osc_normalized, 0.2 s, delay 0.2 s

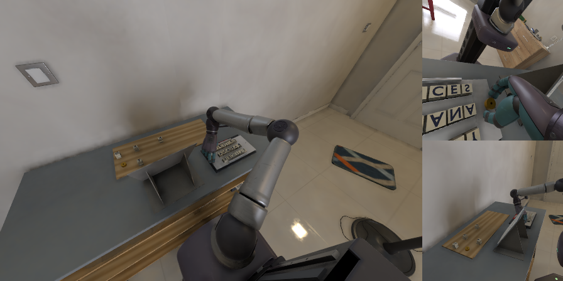R 433 -151 794, 0 0 -100, -76 65 0, 36, tips 15 21 124, 24 72 125, 7 72 126, -10 40 66, -21 39 60. Base. Head -31 44. Camera 12 110 1410, 61 -36 -70, -51 -86 0

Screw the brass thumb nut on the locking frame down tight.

[-0.001, 0.000, -0.002, 0.001, 0.001, -0.006, 0.57, 0.001, 0.018, 0.000, 0.000, -0.021, 0.000, 0.000, -0.031, 0.000, 0.000, 0.000, 0.000, 0.000, 0.000, 0.000, 0.000, 0.000, 0.000, 0.000, 0.000]
